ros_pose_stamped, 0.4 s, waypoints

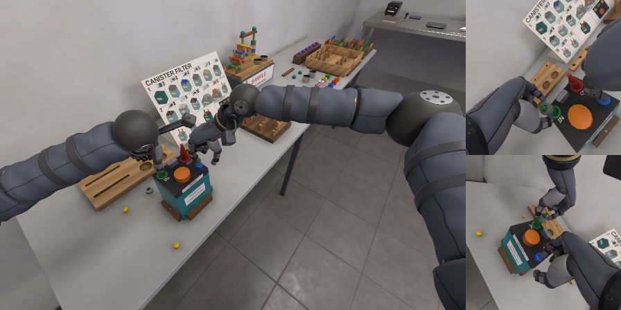R 534 30 192, -1 0 -100, 28 96 0, 17, tips 15 24 124, 15 70 125, 7 43 74, -10 40 66, -22 39 60. L 524 163 202, 0 0 -100, -91 -42 0, 19, tips 14 -23 125, 15 -71 126, 6 -43 74, -10 -40 66, -21 -39 60. Base. Head -6 46. Camera 131 -8 621, 69 -7 -72, -10 -99 0
right_pose: {position: {x: 0.5335, y: 0.0301, z: 0.1922}, orientation: {x: -0.141, y: -0.990, z: -0.001, w: 0.003}}
right_gripper: {position: 0.0173}
right_thumb: {thumb_x: 0.0152, thumb_y: 0.0242, thumb_z: 0.1243}
right_index: {index_x: 0.0152, index_y: 0.0697, index_z: 0.1251}
right_middle: {middle_x: 0.0066, middle_y: 0.0434, middle_z: 0.0744}
right_ring: {ring_x: -0.0101, ring_y: 0.0399, ring_z: 0.0658}
right_little: {little_x: -0.0217, little_y: 0.0388, little_z: 0.0596}
left_pose: {position: {x: 0.5242, y: 0.1625, z: 0.2016}, orientation: {x: 0.843, y: -0.538, z: -0.001, w: 0.000}}
left_gripper: {position: 0.0190}
left_thumb: {thumb_x: 0.0145, thumb_y: -0.0231, thumb_z: 0.1245}
left_index: {index_x: 0.0151, index_y: -0.0710, index_z: 0.1256}
left_middle: {middle_x: 0.0061, middle_y: -0.0432, middle_z: 0.0743}
left_ring: {ring_x: -0.0097, ring_y: -0.0401, ring_z: 0.0663}
left_little: {little_x: -0.0210, little_y: -0.0387, little_z: 0.0597}
base: {forward: 0.0000, left: 0.0000, turn_left: 0.000}
head: {pan: -0.100, tilt: 0.799}

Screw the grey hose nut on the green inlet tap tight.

right_pose: {position: {x: 0.5334, y: 0.0302, z: 0.1922}, orientation: {x: -0.141, y: -0.990, z: -0.001, w: 0.003}}
right_gripper: {position: 0.0176}
right_thumb: {thumb_x: 0.0155, thumb_y: 0.0250, thumb_z: 0.1243}
right_index: {index_x: 0.0150, index_y: 0.0697, index_z: 0.1250}
right_middle: {middle_x: 0.0065, middle_y: 0.0434, middle_z: 0.0737}
right_little: {little_x: -0.0215, little_y: 0.0387, little_z: 0.0596}
left_pose: {position: {x: 0.5233, y: 0.1630, z: 0.2025}, orientation: {x: 0.842, y: -0.540, z: -0.002, w: 0.001}}
left_gripper: {position: 0.0094}
left_thumb: {thumb_x: 0.0152, thumb_y: -0.0305, thumb_z: 0.1232}
left_index: {index_x: 0.0156, index_y: -0.0619, index_z: 0.1244}
left_middle: {middle_x: 0.0057, middle_y: -0.0437, middle_z: 0.0741}
left_ring: {ring_x: -0.0097, ring_y: -0.0399, ring_z: 0.0660}
left_little: {little_x: -0.0216, little_y: -0.0396, little_z: 0.0589}
base: {forward: 0.0000, left: 0.0000, turn_left: 0.001}
head: {pan: -0.103, tilt: 0.798}
